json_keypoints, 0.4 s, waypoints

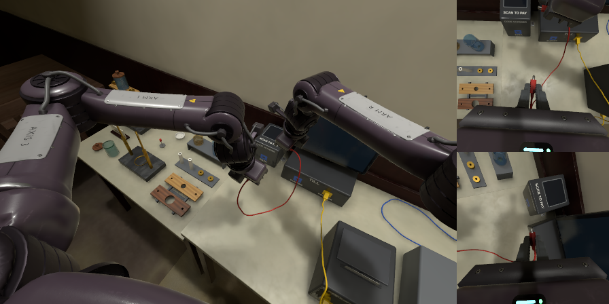R 661 43 237, 38 6 -92, 86 -39 33, 11. L 491 117 241, 39 -11 -91, -28 -96 0, 11. Base. Camera 131 33 735, 63 27 -73, 39 -92 0
{"right": {"points": [615.6, 35.7, 347.6, 647.6, 48.9, 231.7, 674.5, 36.8, 242.0]}, "left": {"points": [444.2, 130.9, 350.2, 486.7, 102.5, 240.6, 495.4, 132.3, 240.6]}, "base": [0.0, 0.0, 0.000]}

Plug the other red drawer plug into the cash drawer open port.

{"right": {"points": [626.2, 37.1, 354.3, 665.2, 44.5, 240.6, 681.7, 35.4, 247.5]}, "left": {"points": [447.3, 121.6, 353.8, 493.9, 104.3, 244.1, 497.0, 124.0, 244.1]}, "base": [0.1, 0.0, 0.000]}
